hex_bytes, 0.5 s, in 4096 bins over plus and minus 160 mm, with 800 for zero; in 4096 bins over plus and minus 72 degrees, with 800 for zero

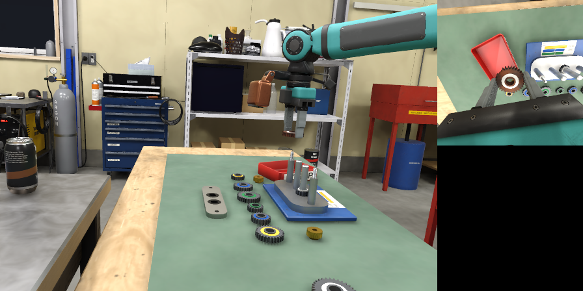R 212 143 909, -1 100 0, 28 0 -96, 53. Camera 1098, 1 21 98, 100 -5 0

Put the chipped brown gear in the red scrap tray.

835706AA98067FA9459B6
